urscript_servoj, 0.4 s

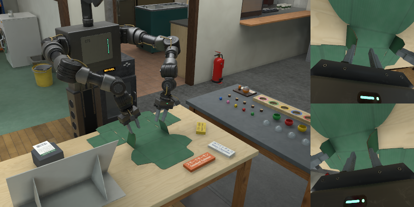R joints 89 17 -113 82 -50 8 -18, 579 -81 94, 4 31 -95, -9 -95 -31, 40. L joints 88 16 -111 73 -54 15 -35, 595 93 94, -2 -31 -95, -9 -95 31, 40. Torso joints 784. Base. Camera 1660 -911 916, -66 60 -44, 67 74 0
servoj([1.5585, 0.3013, -1.9690, 1.4291, -0.8655, 0.1405, -0.3059]) # right
rq_move(162) # right
servoj([1.5393, 0.2762, -1.9411, 1.2737, -0.9364, 0.2631, -0.6037]) # left
rq_move(161) # left
set_torso([0.784])
set_base([0.000, 0.000, 0.0000])

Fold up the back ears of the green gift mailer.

servoj([1.4390, 0.3043, -1.9472, 1.3589, -0.7197, 0.1411, -0.3808]) # right
rq_move(197) # right
servoj([1.4233, 0.2734, -1.9053, 1.2054, -0.8224, 0.2818, -0.6617]) # left
rq_move(196) # left
set_base([0.000, 0.000, -0.0001])
